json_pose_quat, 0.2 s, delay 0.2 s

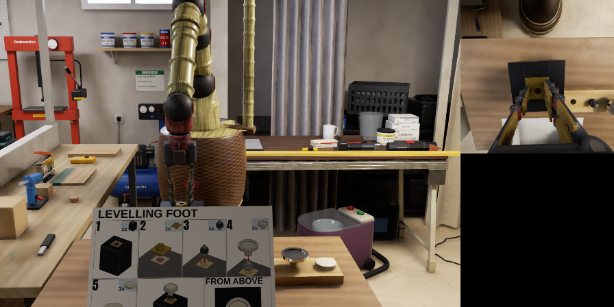R 657 88 182, -1 0 -100, -23 97 0, 31. Camera 1952 456 666, -96 -16 -25, -17 99 0
{"arm": {"position": [0.657, 0.088, 0.182], "rotation": [0.003, 0.116, -0.993, 0.000], "gripper": 0.031}}

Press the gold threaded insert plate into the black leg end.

{"arm": {"position": [0.656, 0.088, 0.182], "rotation": [0.002, 0.116, -0.993, 0.000], "gripper": 0.046}}
